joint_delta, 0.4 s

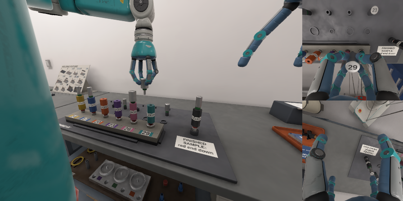R joints 105 19 -67 77 102 -98 -8, 417 45 1094, 0 0 -100, 0 100 0, 126, tips 0 -73 123, 72 0 123, 0 72 123, -72 0 123. L joints 105 96 -98 124 -72 81 30, 356 370 1035, -1 0 -100, 96 -26 0, 24, tips 0 18 122, 18 0 123, 0 -19 122, -19 0 122. Torso joints 442. Base. Head 50 18. Camera 137 72 1080, 61 73 -30, 77 -64 0

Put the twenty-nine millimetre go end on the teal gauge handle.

R499500499502499501501500 L515437512575502471637485t500489495i484500492m500515493r516500492 T501
